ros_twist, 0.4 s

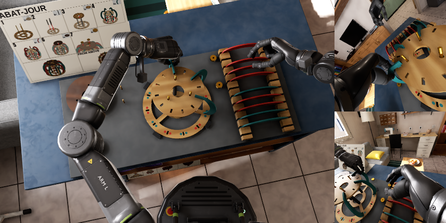R 563 -79 239, -10 69 -71, 97 24 10, 16, tips 15 31 124, 24 62 125, 6 62 125, -10 41 66, -21 39 59. L 590 187 164, 9 -11 -99, -22 97 -13, 0, tips 15 -40 125, 24 -55 126, 5 -56 125, -10 -43 56, -22 -41 51. Base. Camera 138 190 1165, 27 1 -96, 0 -100 -1

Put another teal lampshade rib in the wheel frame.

right_twist: {linear: {x: 0.000, y: 0.000, z: 0.000}, angular: {x: 0.00, y: 0.00, z: 0.00}}
right_gripper: {position: 0.016}
right_thumb: {thumb_x: 0.000, thumb_y: 0.000, thumb_z: 0.000}
right_index: {index_x: 0.000, index_y: 0.000, index_z: 0.000}
right_middle: {middle_x: 0.000, middle_y: 0.000, middle_z: 0.000}
right_ring: {ring_x: 0.000, ring_y: 0.000, ring_z: 0.000}
right_little: {little_x: 0.000, little_y: 0.000, little_z: 0.000}
left_twist: {linear: {x: 0.000, y: 0.001, z: -0.012}, angular: {x: 0.00, y: 0.00, z: 0.00}}
left_gripper: {position: 0.000}
left_thumb: {thumb_x: -0.001, thumb_y: 0.005, thumb_z: 0.003}
left_index: {index_x: 0.001, index_y: -0.003, index_z: 0.001}
left_middle: {middle_x: 0.000, middle_y: 0.000, middle_z: 0.000}
left_ring: {ring_x: 0.000, ring_y: 0.000, ring_z: 0.000}
left_little: {little_x: 0.000, little_y: 0.000, little_z: 0.000}
cmd_vel: {linear: {x: 0.000, y: 0.000}, angular: {z: 0.000}}
